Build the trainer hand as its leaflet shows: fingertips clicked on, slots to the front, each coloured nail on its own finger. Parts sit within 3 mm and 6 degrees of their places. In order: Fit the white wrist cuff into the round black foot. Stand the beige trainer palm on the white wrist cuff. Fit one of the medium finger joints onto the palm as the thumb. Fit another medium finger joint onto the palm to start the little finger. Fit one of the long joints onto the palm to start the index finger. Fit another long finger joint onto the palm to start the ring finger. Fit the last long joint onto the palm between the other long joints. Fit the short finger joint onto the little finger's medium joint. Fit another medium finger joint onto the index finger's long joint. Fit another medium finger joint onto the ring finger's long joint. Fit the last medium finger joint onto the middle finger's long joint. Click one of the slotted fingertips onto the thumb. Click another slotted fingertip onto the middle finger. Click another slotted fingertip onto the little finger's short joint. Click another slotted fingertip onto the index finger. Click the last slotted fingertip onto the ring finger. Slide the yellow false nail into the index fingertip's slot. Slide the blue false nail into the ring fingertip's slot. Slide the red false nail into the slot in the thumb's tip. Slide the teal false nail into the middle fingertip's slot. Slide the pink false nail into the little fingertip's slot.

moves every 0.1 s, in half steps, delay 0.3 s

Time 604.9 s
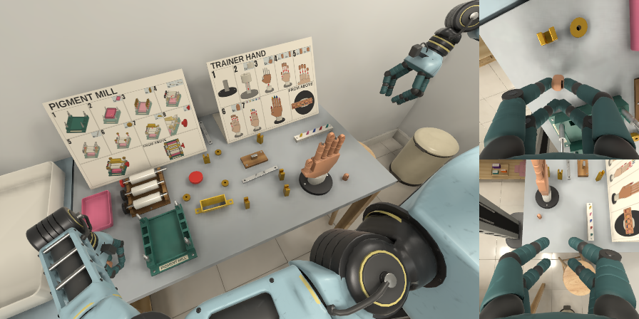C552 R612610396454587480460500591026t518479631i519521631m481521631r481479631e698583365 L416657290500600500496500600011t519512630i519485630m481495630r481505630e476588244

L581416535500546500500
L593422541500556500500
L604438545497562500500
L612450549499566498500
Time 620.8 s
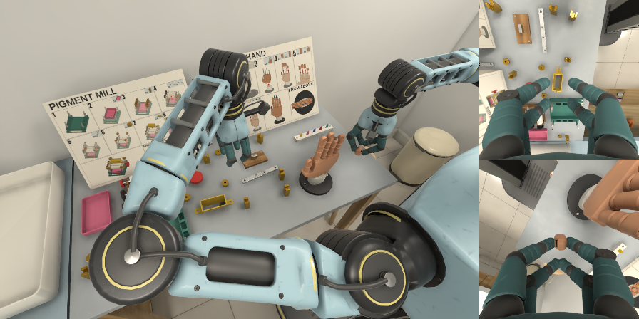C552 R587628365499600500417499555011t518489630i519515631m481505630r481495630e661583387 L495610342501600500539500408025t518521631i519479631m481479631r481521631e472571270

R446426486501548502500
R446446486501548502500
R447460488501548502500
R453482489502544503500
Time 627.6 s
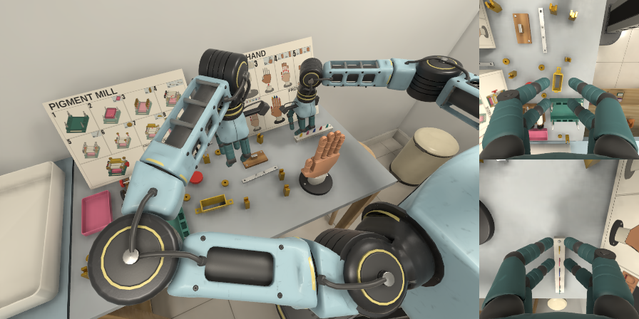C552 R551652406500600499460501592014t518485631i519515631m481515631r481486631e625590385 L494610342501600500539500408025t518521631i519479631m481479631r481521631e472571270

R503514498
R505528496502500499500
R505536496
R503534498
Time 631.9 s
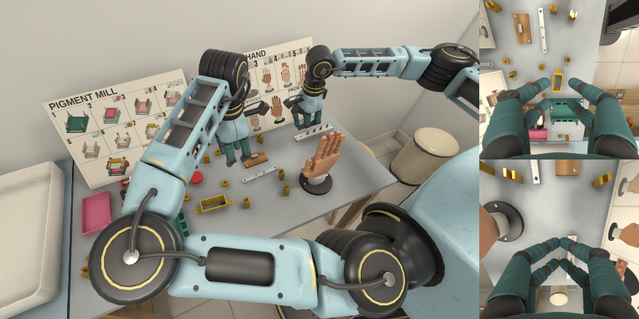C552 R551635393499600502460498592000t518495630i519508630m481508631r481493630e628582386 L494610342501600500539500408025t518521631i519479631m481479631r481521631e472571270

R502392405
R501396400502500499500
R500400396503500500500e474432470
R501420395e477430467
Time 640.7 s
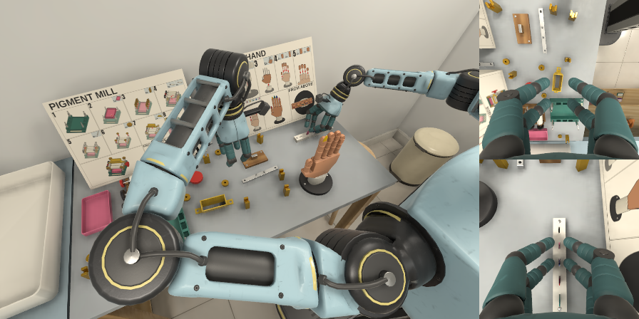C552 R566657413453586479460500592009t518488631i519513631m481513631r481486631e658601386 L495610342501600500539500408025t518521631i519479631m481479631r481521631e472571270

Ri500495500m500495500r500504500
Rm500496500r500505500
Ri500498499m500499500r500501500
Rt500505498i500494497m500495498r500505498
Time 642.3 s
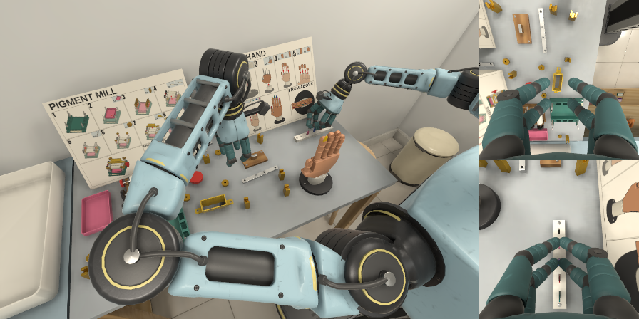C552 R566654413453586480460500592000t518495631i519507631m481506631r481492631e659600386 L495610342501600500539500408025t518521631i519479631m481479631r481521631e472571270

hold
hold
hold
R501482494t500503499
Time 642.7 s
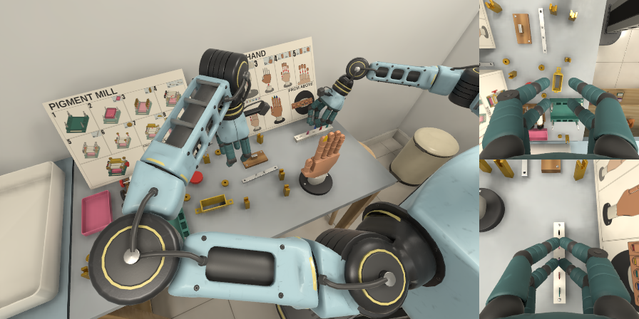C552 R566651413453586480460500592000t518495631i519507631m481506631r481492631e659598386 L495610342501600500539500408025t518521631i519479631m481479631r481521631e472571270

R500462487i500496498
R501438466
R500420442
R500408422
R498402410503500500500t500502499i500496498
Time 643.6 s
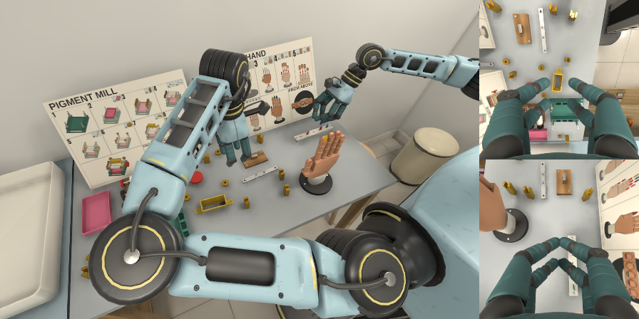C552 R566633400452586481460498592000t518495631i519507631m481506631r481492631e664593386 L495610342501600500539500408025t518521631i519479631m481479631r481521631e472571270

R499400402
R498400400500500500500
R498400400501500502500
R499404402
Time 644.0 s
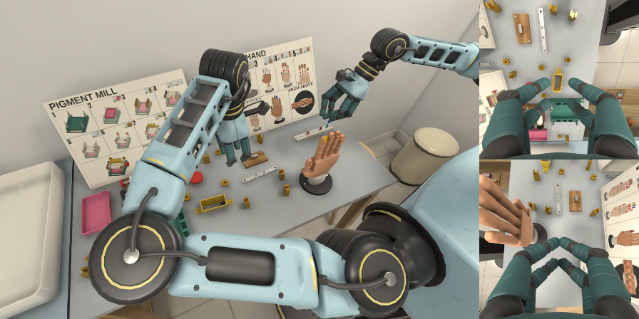C552 R565619386452586482460497592000t518494631i519507631m481506631r481492631e667586386 L495610342501600500539500408025t518521631i519479631m481479631r481521631e472571270

R499422404
R499446412500498500500
R500476432
R501498453i500497498
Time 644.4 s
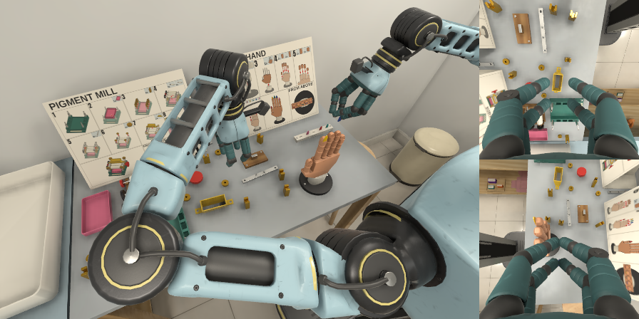C552 R565603371451586483461495592000t518494631i519507631m481506631r481492631e665578386 L495610342501600500539500408025t518521631i519479631m481479631r481521631e472571270

R503508475
hold
hold
hold
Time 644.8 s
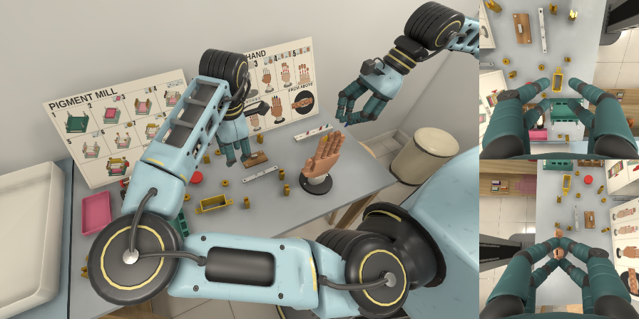C552 R564597359451586484460495592000t518494631i519507631m481506631r481492631e661574386 L494610342501600500539500408025t518521631i519479631m481479631r481521631e472571270

R502500499501500502500
Rt500502499
hold
hold
R491502495
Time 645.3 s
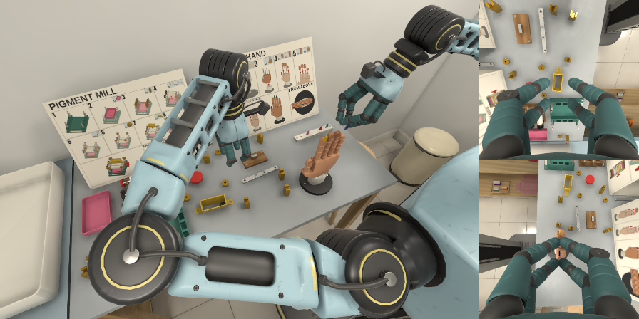C552 R564598358451586483460495591000t518495631i519508630m481506631r481492631e662574386 L494610342501600500539500408025t518521631i519479631m481479631r481521631e472571270

R480506490
R478512492e480494503
R486518495
R494520499
R500518500497502500500
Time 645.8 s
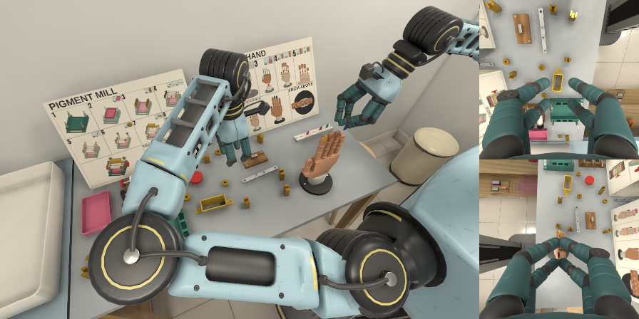C552 R563599357451586484460495591000t518495631i519508630m481506631r481492631e660574386 L495610342501600500539500408025t518521631i519479631m481479631r481521631e472571270

R501516502
R501512502496500498500
R502508499
R502504499
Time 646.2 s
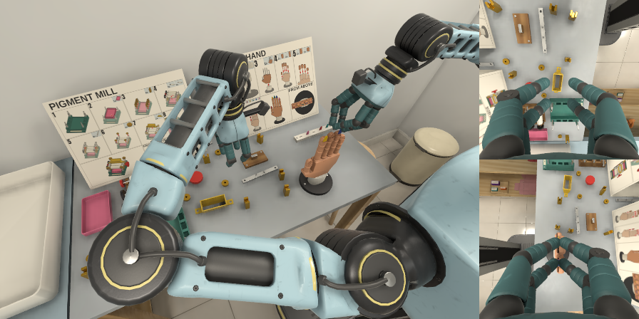C552 R561602357451586483460495592000t518495631i519508630m481506631r481492631e659574387 L494610342501600500539500408025t518521631i519479631m481479631r481521631e472571270

hold
hold
Rt500501499
hold
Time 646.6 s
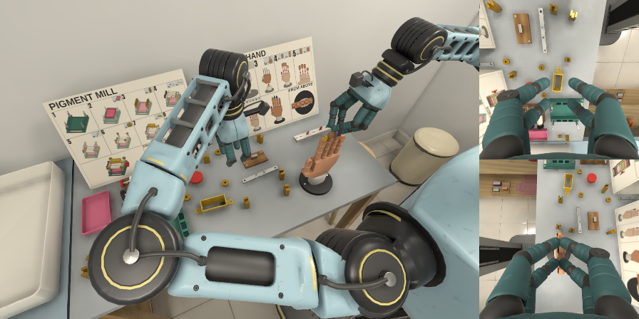C552 R561603357452586482460497592000t518495631i519508630m481506631r481492631e659575387 L494610342501600500539500408025t518521631i519479631m481479631r481521631e472571270

Rt500500499i500498499m500496498r500504498
Rt500495500i500503500m500501499r500499499
Rt500489501i500509501m500507500r500495500
Rt500489501i500511501m500508500r500493500
Ri500508501m500507501
Rt500498500i500503500m500504500
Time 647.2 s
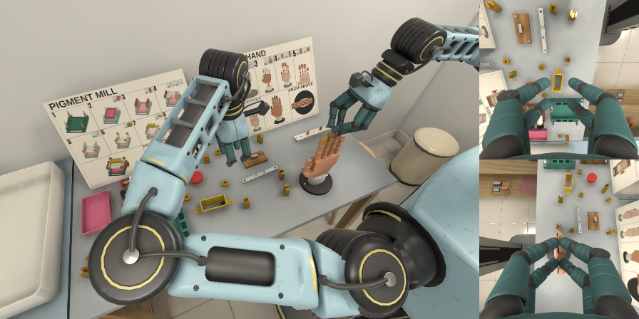C552 R561603357452586482460497592001t518491630i519509630m481507631r481491631e659575387 L494610342501600500539500408025t518521631i519479631m481479631r481521631e472571270

R501498502
R499498506t500501500i500499500
R499488508
R501470507t500501500i500499500
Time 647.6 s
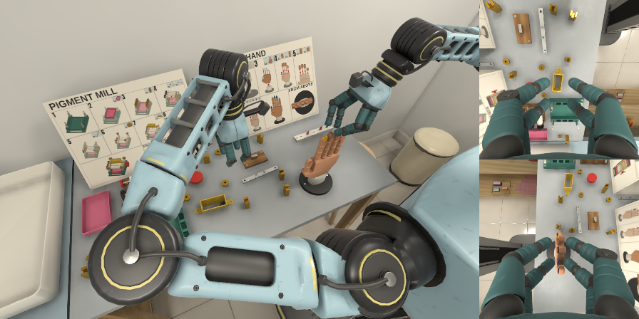C552 R561603357452586482460497592019t518482631i519517631m481515631r481485631e659575387 L494610342501600500539500408025t518521631i519479631m481479631r481521631e472571270

R504470525502500496500i500499500
R512490554505500486500t500501500
R517524583508502478500t500501500i500499500
R521558598510502474500i500499500
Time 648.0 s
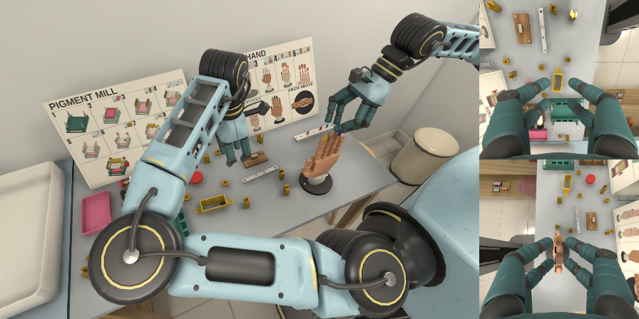C552 R560601359452586482460497592017t518484631i519517631m481515631r481485631e658575387 L494610342501600500539500408025t518521631i519479631m481479631r481521631e472571270

R522584602511502471500
R523596601511500471500
R523602601512500473500
R523602601512500473500
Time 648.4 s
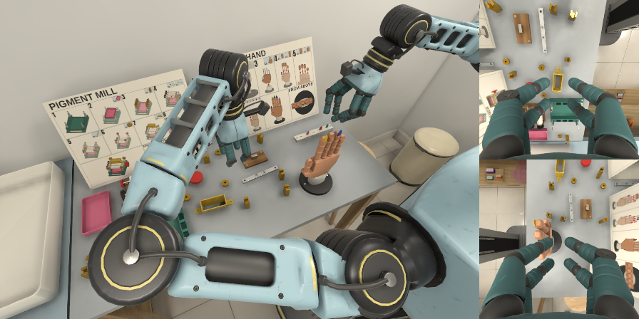C552 R562604370460590485460498592015t518484631i519516631m481515631r481485631e657575387 L494610342501600500539500408025t518521631i519479631m481479631r481521631e472571270

R523602601513500472500e475518504
R522602602513500472500
R522604602513500472500
R522602602512502473500
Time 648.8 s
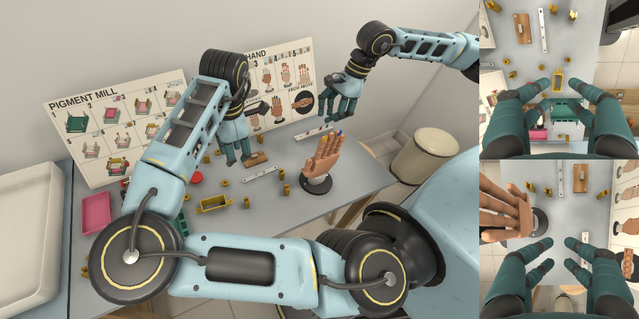C552 R566619386474596489460500592014t518485631i519515631m481515631r481485631e655580388 L495610342501600500539500408025t518521631i519479631m481479631r481521631e472571270

R523600594511502476500
R520594581511500479500
R516582559510500484500
R510566535
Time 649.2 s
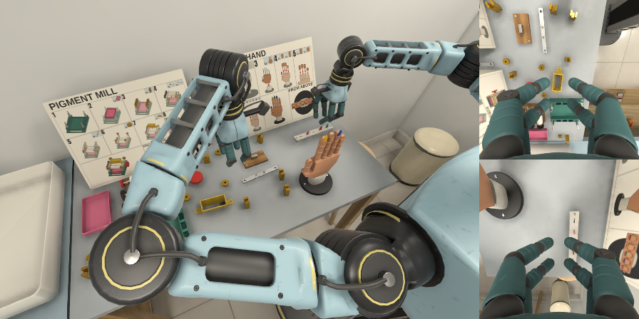C552 R569638405491599495460501592014t518485631i519515631m481515631r481485631e650583389 L494610342501600500539500408025t518521631i519479631m481479631r481521631e472571270

R505546516
hold
R503510500
hold
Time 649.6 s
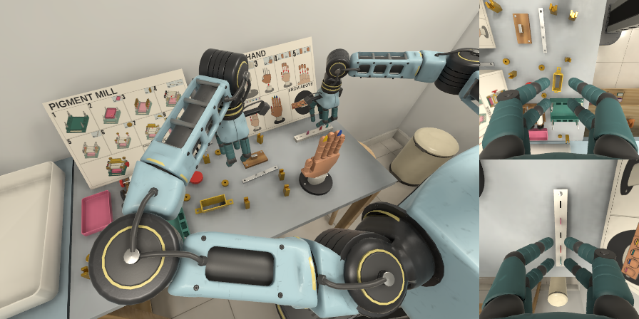C552 R572651415500600499460501592014t518485631i519515631m481515631r481485631e644587389 L494610342501600500539500408025t518521631i519479631m481479631r481521631e472571270

hold
hold
R503514500
R503528500
R502538499
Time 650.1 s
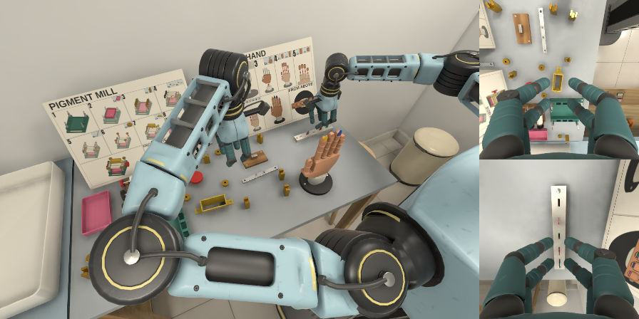C552 R572653415500600500460500592014t518485631i519515631m481515631r481485631e643589389 L494610342501600500539500408025t518521631i519479631m481479631r481521631e472571270

R502536499
R503524498
R503512498
hold
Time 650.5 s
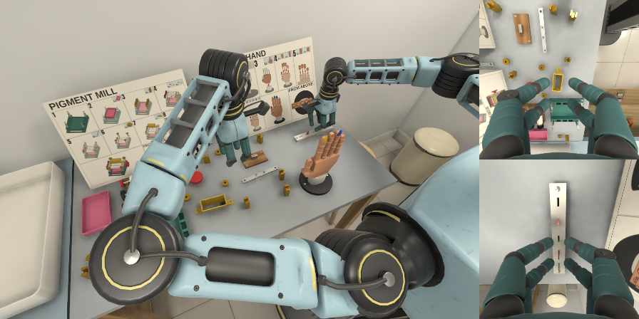C552 R572657415500600500460500592014t518485631i519515631m481515631r481485631e643590388 L494610342501600500539500408025t518521631i519479631m481479631r481521631e472571270

Rt500505500i500495500m500496500r500505500
hold
Rt500505500i500495500m500496500
Rt500505500i500495500m500496500r500505500
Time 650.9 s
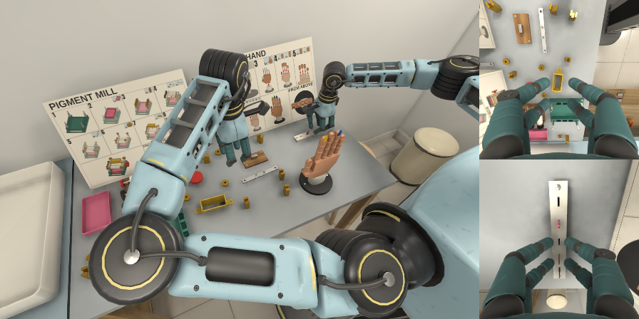C552 R572660415500600500460500592014t518485631i519515631m481515631r481485631e643592388 L494610342501600500539500408025t518521631i519479631m481479631r481521631e472571270

Rt500505500i500495500m500496500r500505500
Rt500505500i500495500m500496500r500505500
Ri500496500m500496500r500505500
Rt500502499i500499499m500499499r500501499
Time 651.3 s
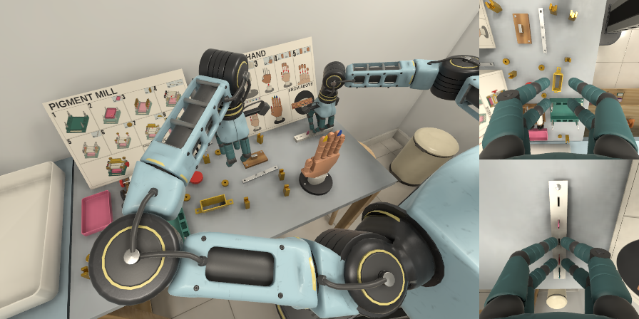C552 R572660415500600500460500592001t518492631i519509631m481510631r481491631e643592388 L494610342501600500539500408025t518521631i519479631m481479631r481521631e472571270

Rt500504498i500494498m500495498r500505498
Ri500494497
Rt500504498
Rm500495498r500505498
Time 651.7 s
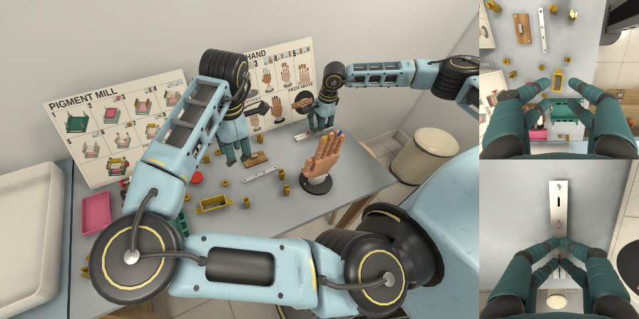C552 R572660415500600500460500592000t518494632i519508632m481509631r481493631e643592388 L494610342501600500539500408025t518521631i519479631m481479631r481521631e472571270

hold
R502494499
R502486499
R502478499
R502472499t500503499
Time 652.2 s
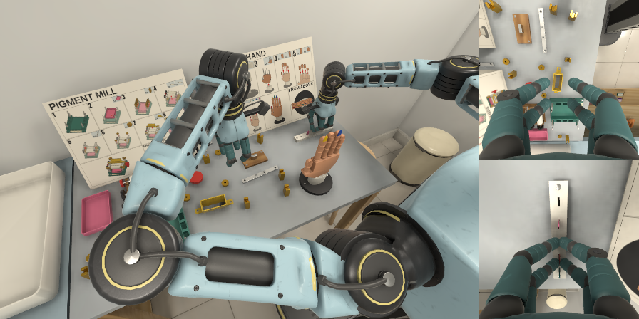C552 R572660415500600500460500592000t518495631i519507631m481508631r481493631e643592388 L494610342501600500539500408025t518521631i519479631m481479631r481521631e472571270

R502470499i500495498
R502472499
R502478499
hold
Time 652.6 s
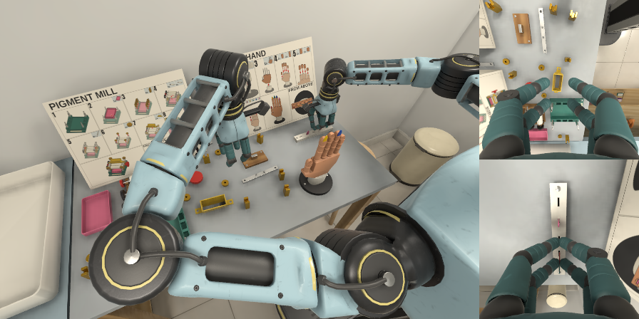C552 R572657415500600500460500592000t518495631i519507631m481508631r481493631e643591388 L494610342501600500539500408025t518521631i519479631m481479631r481521631e472571270

Rt500503498
Ri500496498
hold
Rt500502499
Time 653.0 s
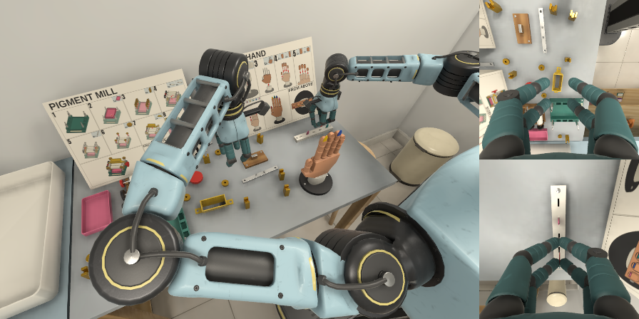C552 R572653415500600500460500592000t518494631i519507631m481508631r481493631e643589389 L494610342501600500539500408025t518521631i519479631m481479631r481521631e472571270

R502496499
R501482494
R497462487
R489440463502500499500
R476424437
R467412416503500500500
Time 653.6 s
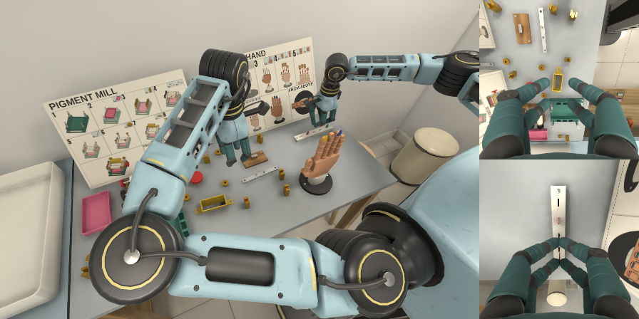C552 R572653415500600500460500592000t518494631i519507631m481508631r481493631e643589389 L494610342501600500539500408025t518521631i519479631m481479631r481521631e472571270

R463408404
R461406398
R461406396500500500500e467452493
R461406396500500500500i500497498e461446490
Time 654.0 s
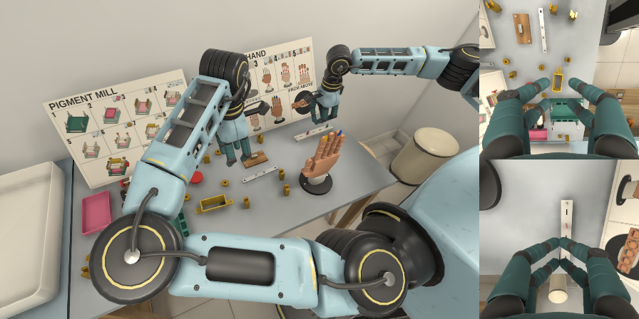C552 R568642407500600501460499592000t518494631i519507631m481508631r481493631e643584389 L495610342501600500539500408025t518521631i519479631m481479631r481521631e472571270

R461406396500500500500e455450487
R461406396e449454484
R461406396501500502500e446452479
R461406396
